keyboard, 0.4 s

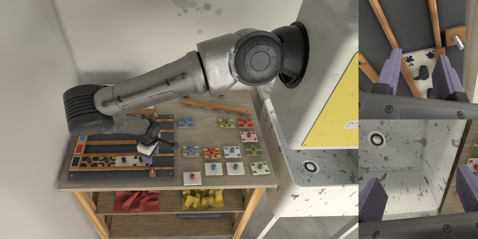R 564 715 642, -14 99 -2, -95 -14 -27, 94. L -109 858 591, -1 100 0, -40 0 -92, 43. Base. Camera 1743, 0 74 67, 100 0 0

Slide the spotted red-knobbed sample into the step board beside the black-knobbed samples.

L> d86 r4 w37 z17
